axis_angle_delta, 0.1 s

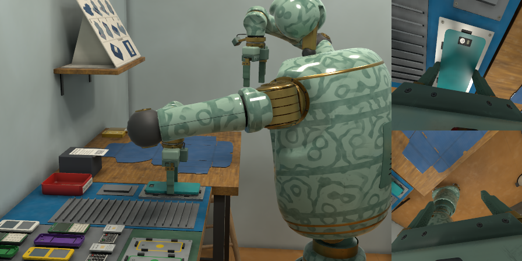R 394 -267 293, 0 0 -100, 0 -100 0, 110. L 454 152 26, 1 0 -100, 44 -90 1, 75. Base. Camera -394 1418 548, 51 -83 -23, -85 -52 1

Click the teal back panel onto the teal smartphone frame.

right position: 0.0 0.0 0.0
left position: -0.1 0.0 0.7; rotation: 0.05 0.97 -0.24 0.2; gripper: 6.7
base: 0.0 0.0 0.0
